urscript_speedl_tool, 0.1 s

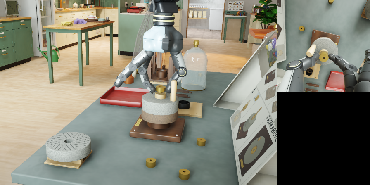R 71 248 870, 0 100 0, -100 0 6, 27, tips 0 -25 176, 30 124 157, 0 25 179, -30 125 157. Camera 1190, 1 30 96, 100 -2 0

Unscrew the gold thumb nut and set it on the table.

speedl(in_tool([0.004, -0.001, 0.002, 0.01, 0.02, -1.46]), a=5)
rq_move(240)
set_thumb([0.000, 0.120, -0.039])
set_index([0.000, -0.040, 0.030])
set_middle([0.000, -0.175, -0.080])
set_ring([0.000, -0.050, 0.040])
